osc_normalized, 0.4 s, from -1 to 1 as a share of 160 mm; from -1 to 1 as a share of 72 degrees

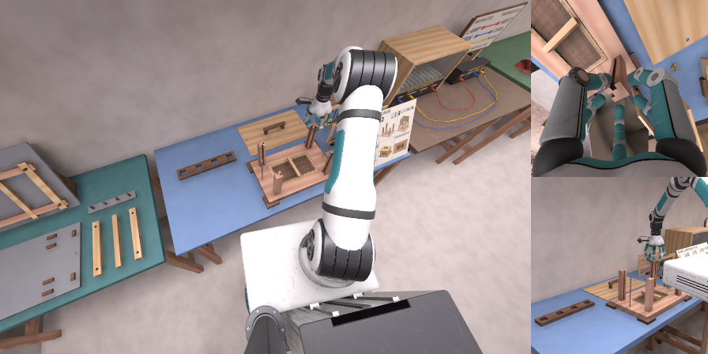R 662 -201 205, -1 0 -100, 27 -96 -1, 48, tips 0 -32 147, 31 -10 147, 18 26 146, -19 26 147, -31 -10 147. Base. Camera 7 173 937, 49 -10 -87, -19 -98 0

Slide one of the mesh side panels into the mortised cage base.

[-0.029, 0.063, 0.236, -0.049, -0.162, 0.000, 0.39, 0.000, 0.000, 0.000, 0.000, 0.000, 0.000, 0.000, 0.000, 0.000, 0.000, 0.000, 0.000, 0.000, 0.000, 0.000, 0.000, 0.000, 0.000]
